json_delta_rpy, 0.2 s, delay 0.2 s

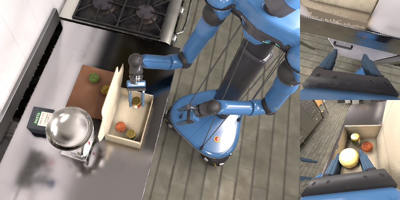R 552 -238 996, 55 61 -58, 74 -67 0, 53. L 389 -63 861, 45 -50 -74, -80 -60 -8, 76. Base. Camera 1022 232 2469, -33 -27 -90, -71 70 5

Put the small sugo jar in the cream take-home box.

{"right": {"position": {"x": 18.5, "y": 15.7, "z": -34.0}, "rotation": {"roll": -0.7, "pitch": 1.2, "yaw": 1.0}, "grip": 0.52}}
